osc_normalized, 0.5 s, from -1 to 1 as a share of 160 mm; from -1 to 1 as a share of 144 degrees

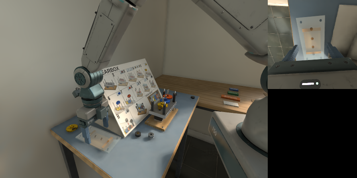R 582 -17 901, 0 0 -100, -22 -98 0, 89. Base. Camera 345 320 1231, 24 -90 -37, -97 -25 -1

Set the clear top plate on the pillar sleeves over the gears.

[0.007, -0.013, -0.137, 0.000, 0.000, 0.000, -0.61, 0.000, 0.000, 0.000]
